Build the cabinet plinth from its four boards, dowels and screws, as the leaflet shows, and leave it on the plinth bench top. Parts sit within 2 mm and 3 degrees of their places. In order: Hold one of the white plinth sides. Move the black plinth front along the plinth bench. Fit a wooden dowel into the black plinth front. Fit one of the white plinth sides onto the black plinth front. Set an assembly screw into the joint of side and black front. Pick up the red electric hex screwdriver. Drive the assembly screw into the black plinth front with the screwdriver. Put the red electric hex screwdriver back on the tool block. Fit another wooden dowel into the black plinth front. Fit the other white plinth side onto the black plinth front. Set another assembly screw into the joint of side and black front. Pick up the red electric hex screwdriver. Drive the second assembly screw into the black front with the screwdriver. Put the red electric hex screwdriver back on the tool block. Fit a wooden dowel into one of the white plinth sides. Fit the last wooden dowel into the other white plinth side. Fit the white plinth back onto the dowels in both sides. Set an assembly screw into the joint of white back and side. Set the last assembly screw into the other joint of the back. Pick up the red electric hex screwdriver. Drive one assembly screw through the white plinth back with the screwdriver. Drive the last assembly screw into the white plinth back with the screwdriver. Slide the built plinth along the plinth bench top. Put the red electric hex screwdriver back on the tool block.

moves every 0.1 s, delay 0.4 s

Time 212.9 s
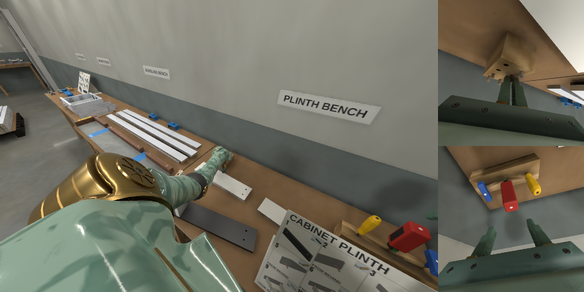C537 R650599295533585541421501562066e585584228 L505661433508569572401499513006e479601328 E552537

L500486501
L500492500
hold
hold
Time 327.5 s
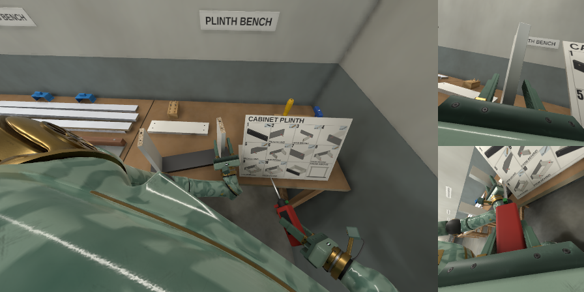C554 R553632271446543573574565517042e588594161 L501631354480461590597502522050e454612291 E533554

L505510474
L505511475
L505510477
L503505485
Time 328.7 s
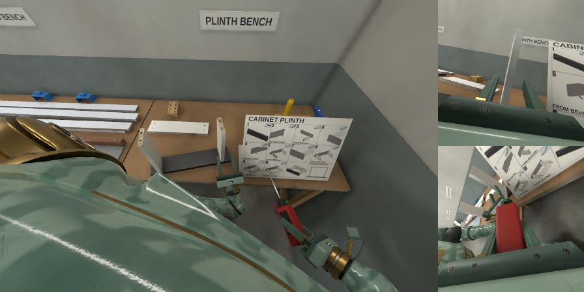C554 R553632271446543573574565517042e588594161 L505638337481461590598503522050e460614278 E533554

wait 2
R505491508504505506500 L495502501493503500500
R512483516508512513500e479511498 L490504500485507500500
R516477522510516518500e468516500 L486506499480510500500
R518475525511518521500e462519504 L483508498476513501500
R520473526512519523500e459521509 L483509497474514501500
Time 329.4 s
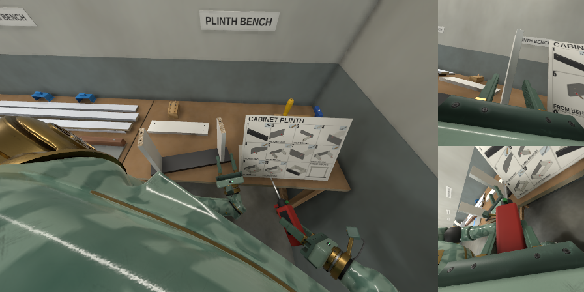C554 R553632272447542573574565516042e588594161 L504638337481462591598503522050e460614278 E533554

R521474525511519524500e458521513 L484509496474514501500e450482525
R521474525510518525500e460518518 L484509495474513501500
R521474525509517525500e462516522 L484508495474513500500
R522474524508516526500 L484508494474513500500
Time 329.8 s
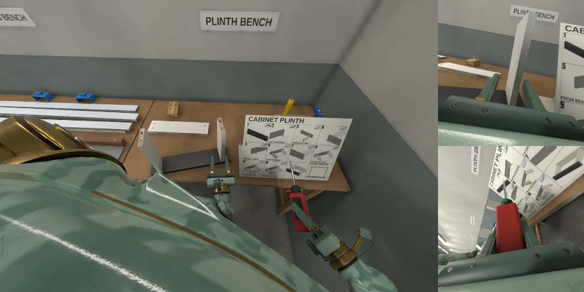C554 R561622282458516590556582511042e576601162 L498642337496495600600508504050e439613284 E533554

R521474524508515527500 L483507493475513501500
R522474524507515528500 L476506493480510501500
R522475524506514528500 L468506493487506500500
R521475524506512528500 L466506494494503500500
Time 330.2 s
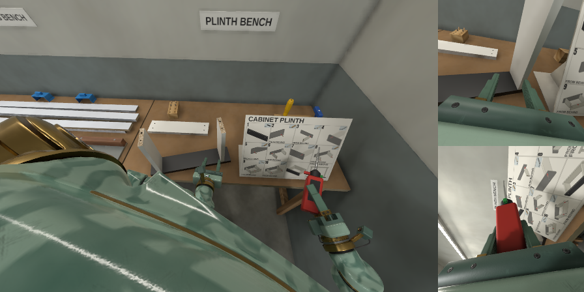C554 R570612293483491598525596513042e559609169 L490646335515534593598506482050e418603295 E533554

R521474524505511528500 L469504495
R521473524504510529500 L481502498
R522474524504510529500
R523475524502508530500
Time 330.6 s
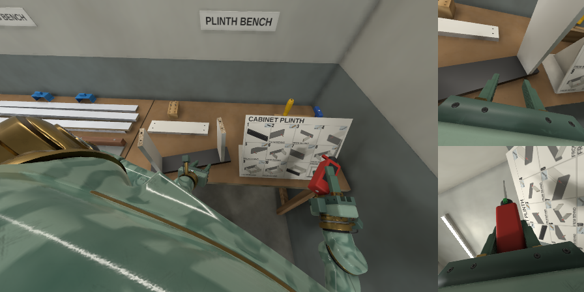C554 R582600305514480597483596522042e550614183 L477649332526557578595500468050e401584304 E533554

R521474525500506531500
R519473525498505531500 L499500500
R519472525497504531500
R519469525496502531500
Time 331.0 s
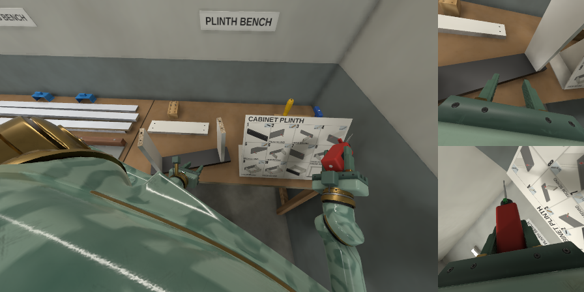C554 R590591314535485593451582531042e564614191 L472650331526557578595500468050e398581304 E533554

R518466524494501530500
R515463521492499529500
R512460518490497528500
R510458514488494525500
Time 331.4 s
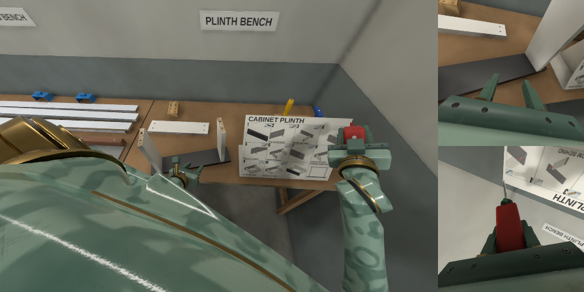C554 R601578326543511590419548533042e574610216 L472650331526557578595500468050e398582304 E533554

R507456510487492521500
R505459506488492516500
R503465503489493511500e504453538
R501479501494496505500e501471521
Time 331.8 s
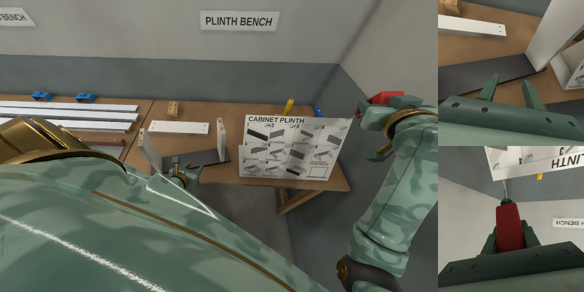C554 R607562335529541587404515525042e577596245 L472650331526557578595500468050e398582304 E533554

R500492500498499501500
hold
hold
hold
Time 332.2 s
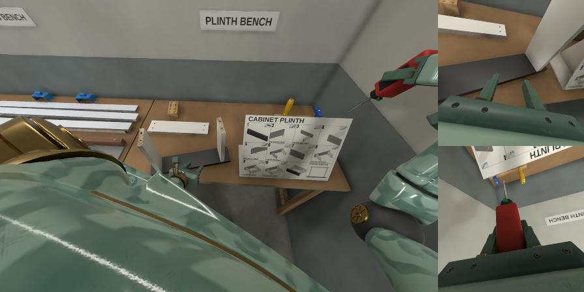C554 R609548337512557582401500514042e578579260 L472650331526557578595500468050e398582304 E533554

hold
B501500500
B504499503
B509497508
B514495512
B518494515
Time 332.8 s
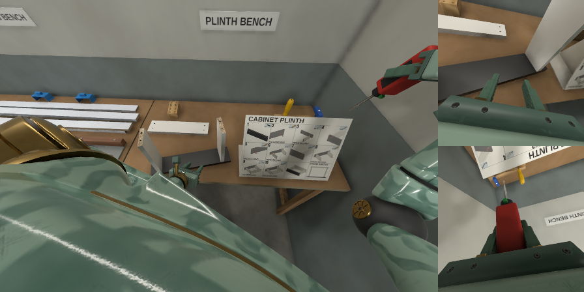C554 R609548337512557581401500515042e578577262 L472650331526557578595500468050e398582304 E533554

B521494518
B524493521
B527492523
B529491525
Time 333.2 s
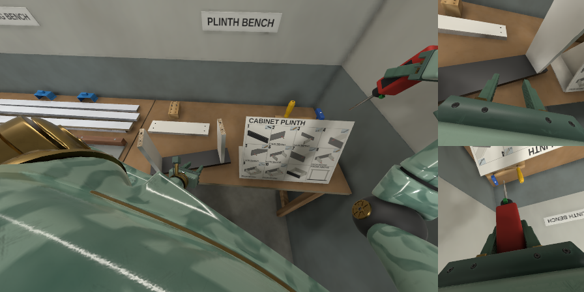C554 R609547337512557581401500515042e579577262 L472650331526557578595500468050e398582304 E533554

B530490526
B531490526
R499499499 B530491525
B529491525
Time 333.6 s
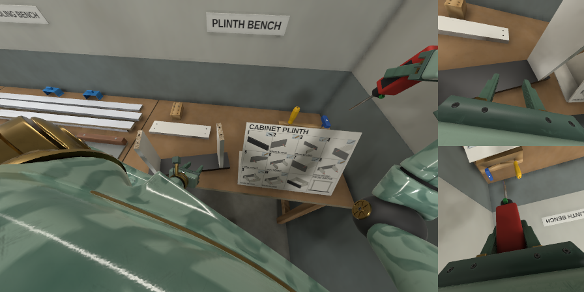C554 R609547337512557581401500515042e579577262 L472650331526557578595500468050e398582304 E533554

B527492523
B525493521
B522493518
B518494516
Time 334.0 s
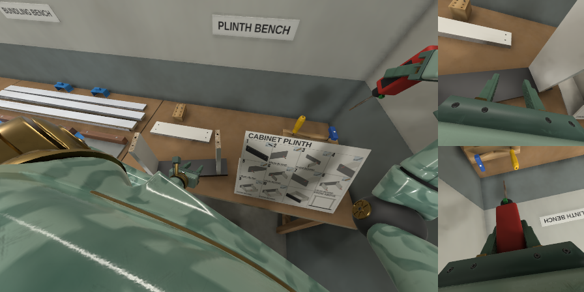C554 R609548337512557581401500515042e578577262 L472650331526557578595500468050e398582304 E533554

B514496512
B509497508
B504498504
hold
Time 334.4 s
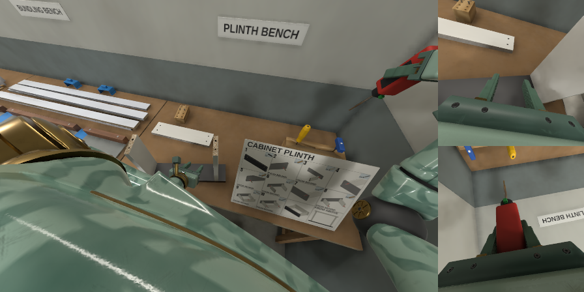C555 R609548337512557581401500515042e578577261 L472650331526557578595500468050e398582304 E533554

hold
hold
hold
hold
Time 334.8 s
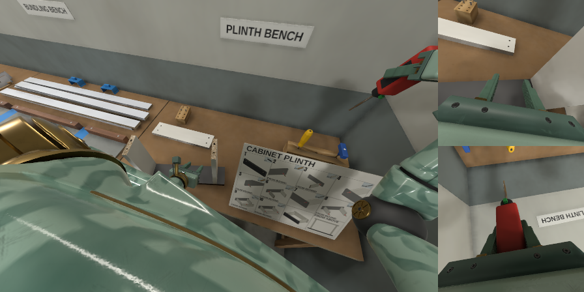C555 R609548337512558581401500515042e578577261 L472650331526557578595500468050e398582303 E533554

hold
hold
E491497
E466488
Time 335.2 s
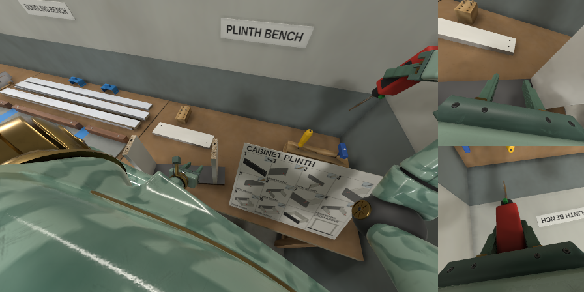C554 R609548337512557581401500515042e578577261 L472650331526557578595500468050e398582304 E533554

E433476
E401464
E380456
E375454
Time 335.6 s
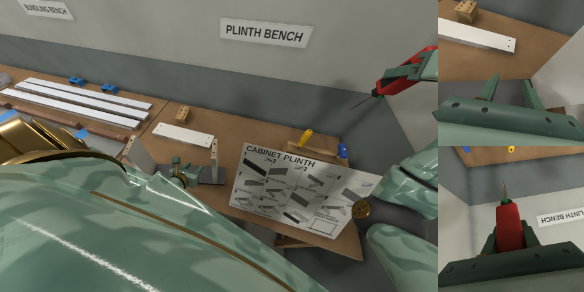C554 R608548338511557581401500514042e578577262 L471650331525557578595500469050e397582303 E533554

E386458
E412467
E447480
hold
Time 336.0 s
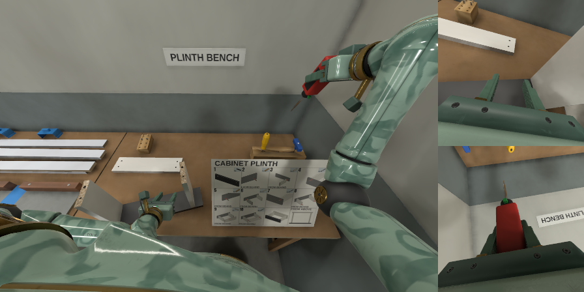C547 R564550367482557580402500478042e563580286 L438652312496557582600500505050e379584260 E512547

hold
hold
hold
hold
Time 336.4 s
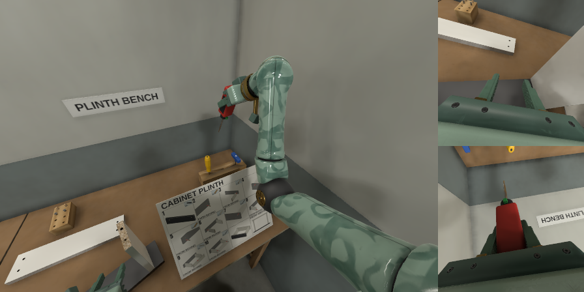C538 R500554380450557565421500439042e533583306 L409656277462557573589500546050e378587205 E487537

hold
R500513504
R499529509
R499540513
R499545515500501500500
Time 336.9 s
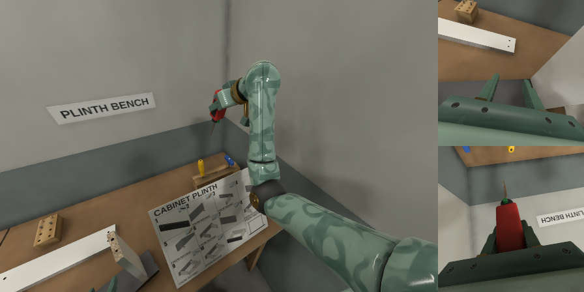C537 R498554380449557564422500438042e532583306 L408656275461557572588500548050e378587203 E486537

R499549516497502498500
R499550515494504496500
R499550514491506494500
R499550514489507493500
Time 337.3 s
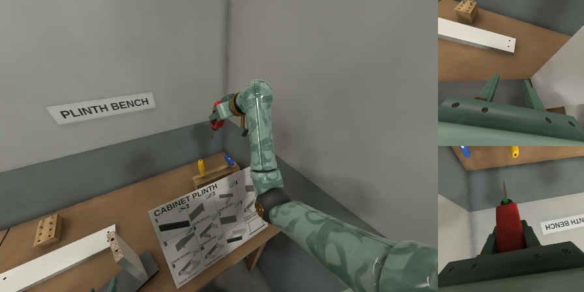C537 R497567384449558564422500438042e536589303 L408656275461557572588500548050e378587203 E486537

R500550514488507493500
R500549513488507493500
R500542511490507493500
R500534508492506494500
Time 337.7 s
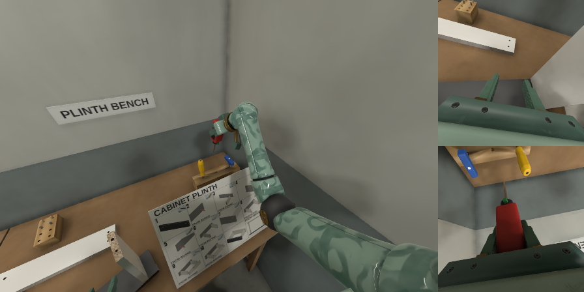C537 R496590391458568560418499443042e539593301 L408656275461557572588500548050e378587203 E486537

R500519504495503497500
hold
hold
hold
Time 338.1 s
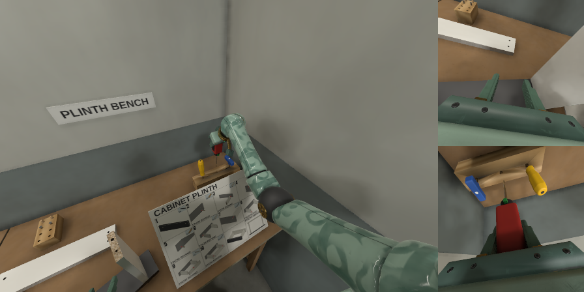C537 R497611397471581552412499452042e538589304 L408656275461557572588500548050e378587203 E486537

hold
hold
hold
R499498499
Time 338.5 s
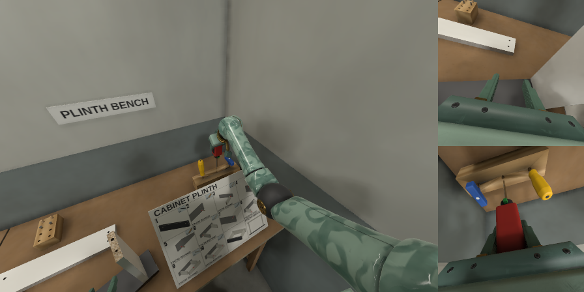C537 R497614398473583550412499453042e537587305 L408656275461557572588500548050e378587203 E486537

hold
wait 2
R501503500
R501508500500501499500
R500510500
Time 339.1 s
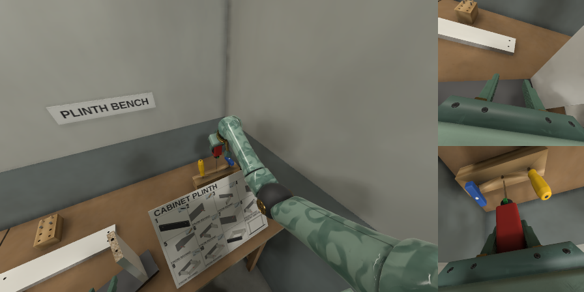C537 R496614397473583550412499453042e537587305 L408656275461557572588500548050e378587203 E486537

R500508500501500499500
R500505500
hold
hold
hold
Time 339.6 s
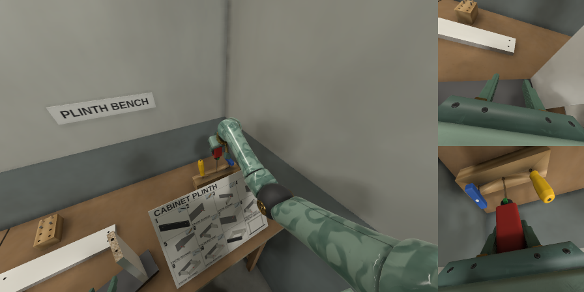C537 R496617398475583550411500454042e537587305 L408656275461557572588500548050e378587203 E486537

R500501499
R500504499
R501505500
R501504500
R500504499
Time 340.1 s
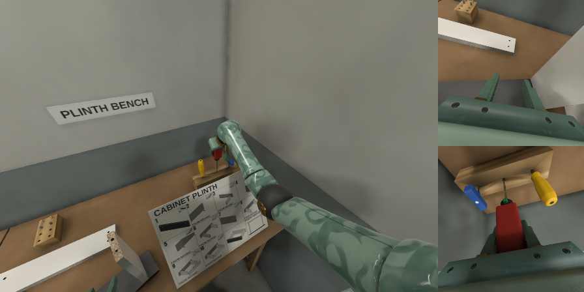C537 R496619398475583550411501454042e538588305 L408656275461557572588500548050e378587203 E486537

R500505499
hold
hold
hold
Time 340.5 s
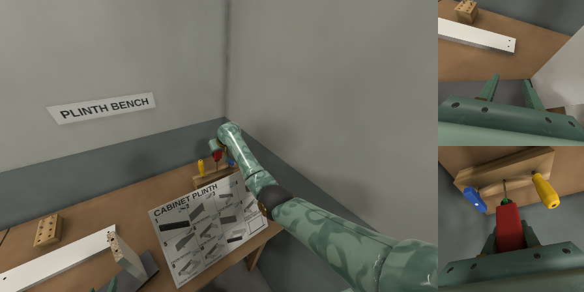C537 R496621398475583550411501454042e538588305 L408656275461557572588500548050e378587203 E486537

hold
R500506499
R501513499
R501516499
R501515500
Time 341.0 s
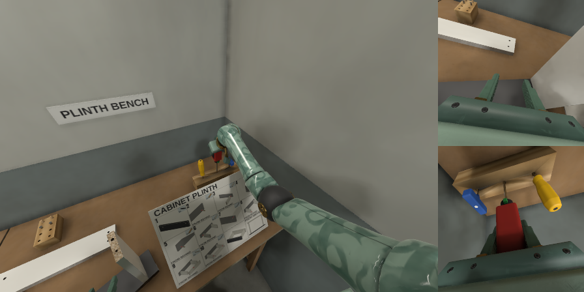C537 R496623398475583550411501454042e538588305 L408656275461557572588500548050e378587203 E486537

R501515499
R501514499
R501511499
R501507500
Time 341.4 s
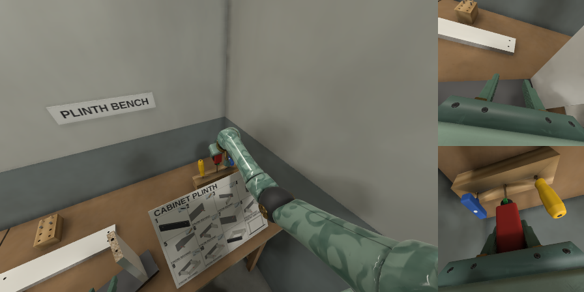C537 R496628398475583550411501454042e539589304 L408656275461557572588500548050e378587203 E486537

R501506500
R500504500
R501502499
R501500499
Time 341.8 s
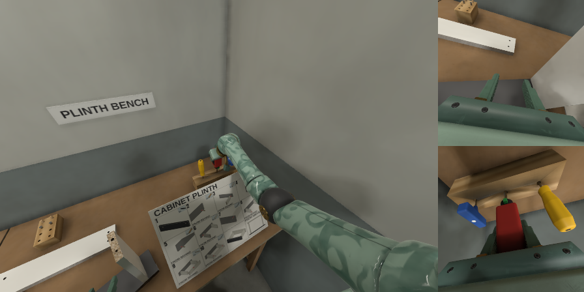C537 R496634398474583550411501454042e539590304 L408656275461557572588500548050e378587203 E486537

hold
hold
R500500500500500499524
hold
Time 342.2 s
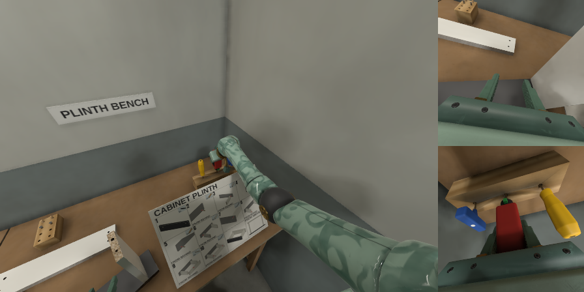C537 R496636398474583550411501454042e539590304 L408656275461557572588500548050e378587203 E486537

hold
hold
R502493497
R504481492
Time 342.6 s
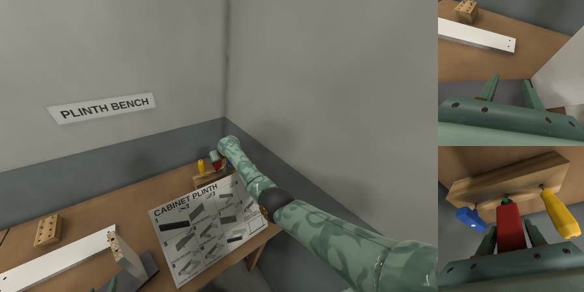C537 R496637398475583550411501454066e539590304 L408656275461557572588500548050e378587203 E486537

R506472489
R506469488
R506469488
R506470489499500500500
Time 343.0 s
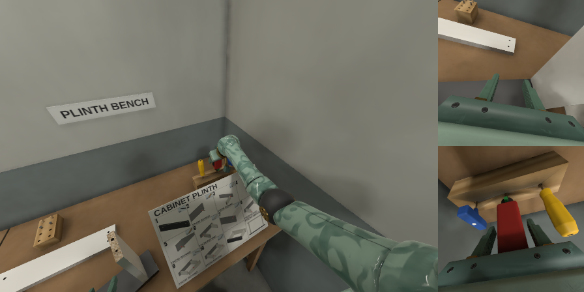C537 R497634397475583550411501454066e539590303 L408656275461557572588500548050e378587203 E486537

R505476492
R502489495
hold
hold
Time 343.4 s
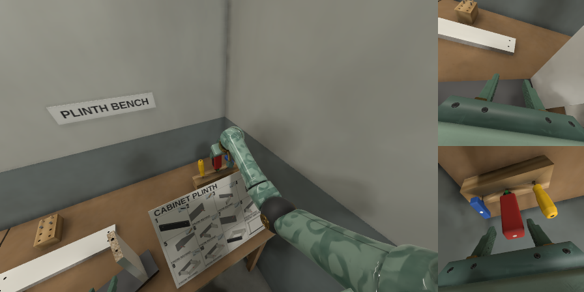C537 R500621392475583551411501454066e540595300 L408656275461557572588500548050e378587203 E486537

R500499500
R500493500503501501500 L497497502503496498500
R501482500508502502500 L490491506508489494500
R501472500512502503500 L484486510512483490500
R502463501515502504500 L480483512516479487500
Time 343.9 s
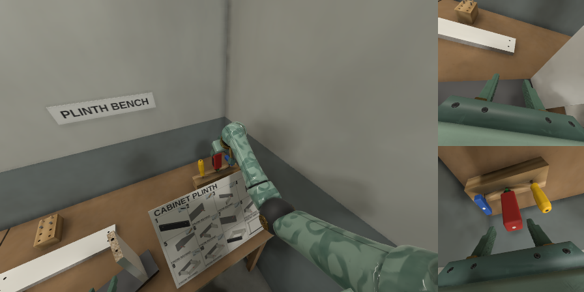C537 R500617390475583550411501454066e539595299 L408656275461557572588500548050e378587203 E486537

R502456501517501505500 L478482513518477486500
R501451500518499505500 L478481513519477486500
R501448498516496505500 L478481513519478485500
R502445496514494504500 L478482513519478485500
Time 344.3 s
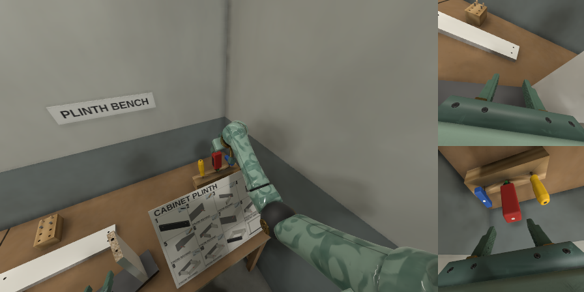C537 R500608391473574561410504456066e540598296 L403651279453552572577483562050e379588201 E486537

R504445493512493504500 L479482513520478485500
R506448489508493503500 L479482512520479485500e508510501
R510455481504492502500 L479482511521479485500e508510502
R516464471500492501500 L480482512521479485500
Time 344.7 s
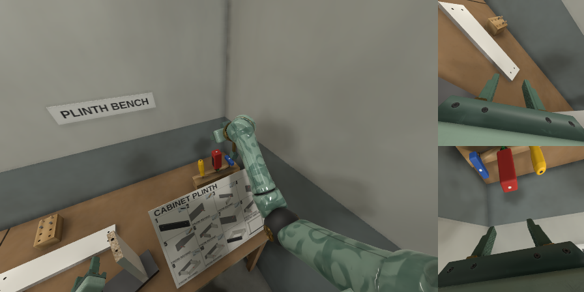C537 R501589390468557575411508456066e542600296 L395644284442544568550453573050e381590200 E486537

R522478463496493500500e503499501 L480483512521480485500
R525493457493494500500 L480483511521480485500
R524507459491495500500 L481483511521481485500
R520517466489497499500 L481483512522481485500
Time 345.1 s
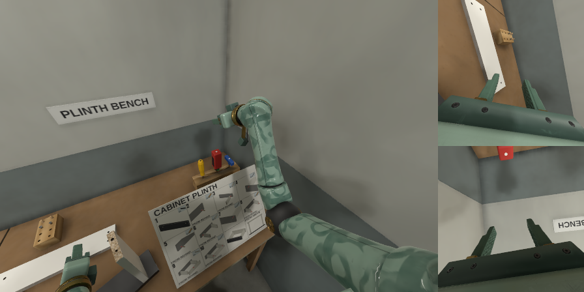C537 R504565383455546577417510446066e544596299 L385636290429538559508421561050e386596200 E486537

R514517478490498499500 L480484512522481485500
R507510491 L480484511521481485500
L481483511522481485500
L481484512522481485500
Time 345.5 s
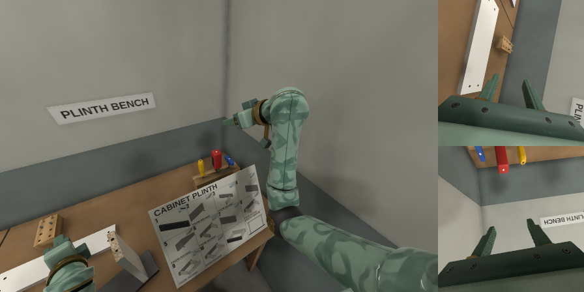C537 R513562368450551570421505439066e544599298 L377630295422538550477409534050e391601202 E486537

L481484512522481485500e518513526
L482484512522481485500e518511530
L482485511521481485500e519509532
L482485511521481484500e518506535
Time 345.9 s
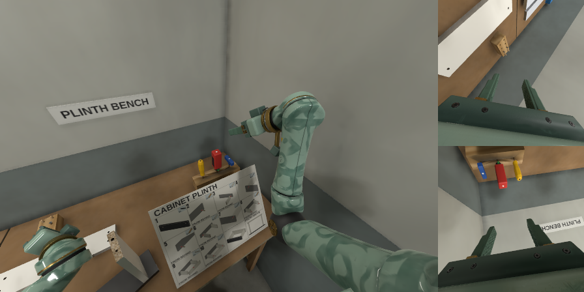C537 R517566362449557564422500438066e546600296 L368623300418541540452413492050e399609208 E486537

L482484512521480484500e517502538
L482484512521480485500
L483485512521480485500
R500500499 L483485512521480484500
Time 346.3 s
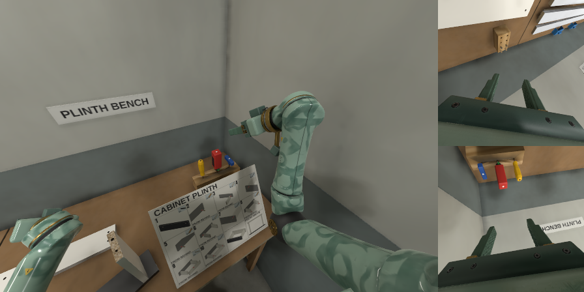C537 R517566362449557564422500438066e546600296 L359616305419550529443439446050e410614224 E486537

L484485512519481485500
L486487511516484487500
L491491507511489491500
L496496502505495497500
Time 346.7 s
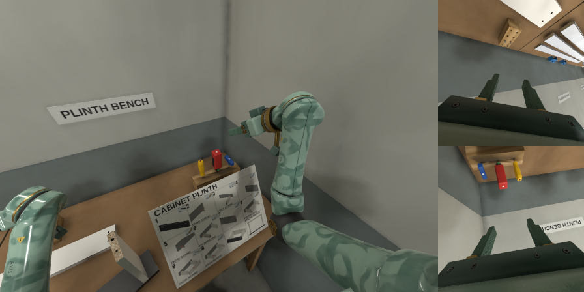C537 R517567362449557564422500438066e546600296 L351609311424561523454475415050e416612243 E486537

hold
L500499499
hold
hold
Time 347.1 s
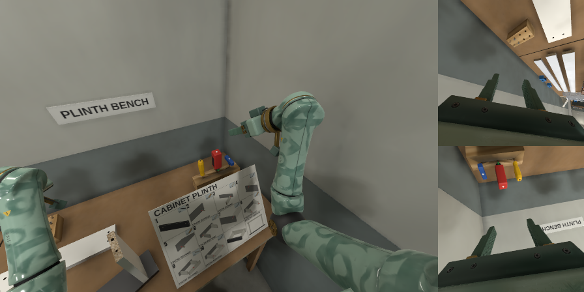C537 R517567362449557564422500438066e546600296 L346605315430569521471500404050e418608254 E486537

hold
L500499499
R501500499
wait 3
R500501500e505502501 L500501499
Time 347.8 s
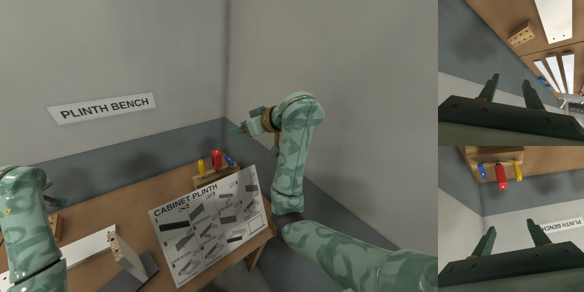C537 R517567362449557564422500438066e546600296 L346605315430568521472500404050e418608253 E486537

R500507500e525508505 L500506499e510507508
R500514500e543514509 L500514500e519514515
R501521501e549516509 L501521501e521519516
R500525501e549516507 L500526500e519521513
R499525499e544514505 L499526499e516521511
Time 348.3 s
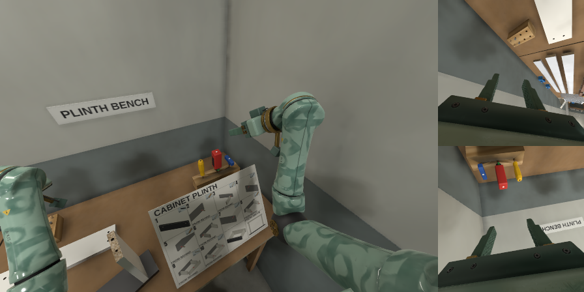C537 R517567362449557564422500438066e551601297 L346605315430568521472500404050e420608254 E486537

R499522498e535511506 L500522499e513519510
R500519499e528509506 L500519499e510518510
R500519500e527508506 L500520500499499500500e510518510
R500519500e525507506 L500520499e510518510
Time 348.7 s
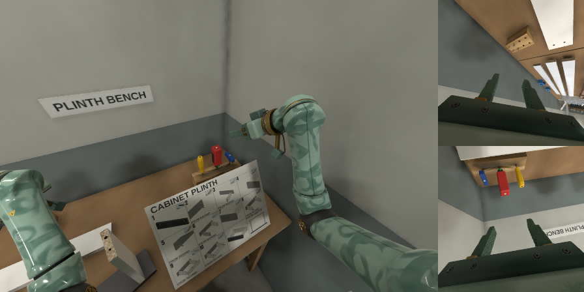C537 R518569360450558564422500438066e567598297 L346607313430568521471500404050e427606257 E486537

R500519499e524506506 L500519500500500500500e510518510
R501500500 L501499500e500500500
hold
hold
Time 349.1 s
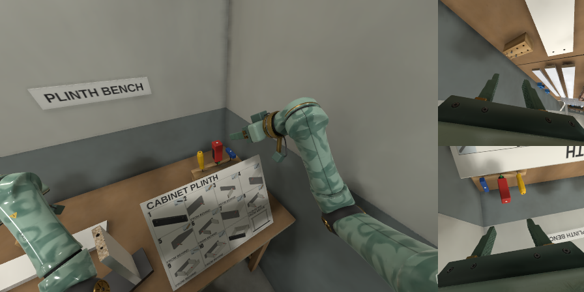C537 R518569358449558564422500438066e581594297 L347607311430569520472500404050e433606259 E486537

hold
hold
hold
E509499
